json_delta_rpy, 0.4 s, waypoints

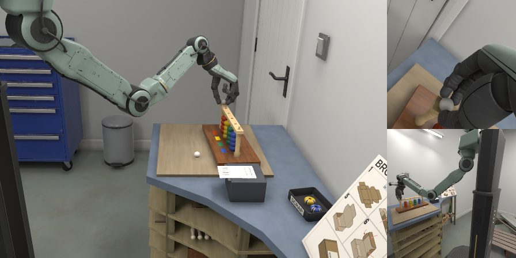R 687 394 983, 0 0 -100, 100 3 0, 17, tips 20 36 148, 33 73 149, 11 72 150, -13 52 68. Base. Camera 392 -1043 1474, 11 91 -39, 99 -10 4

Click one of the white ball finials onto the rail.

{"arm": {"position": {"x": -2.0, "y": 0.0, "z": 16.3}, "rotation": {"roll": 0.0, "pitch": 0.1, "yaw": 0.1}, "grip": 0.29, "thumb": {"thumb_x": 0.0, "thumb_y": -6.6, "thumb_z": 0.1}, "index": {"index_x": -2.3, "index_y": 8.8, "index_z": 0.0}, "middle": {"middle_x": -2.0, "middle_y": 11.4, "middle_z": -0.7}, "ring": {"ring_x": 0.0, "ring_y": -1.6, "ring_z": 7.7}}}
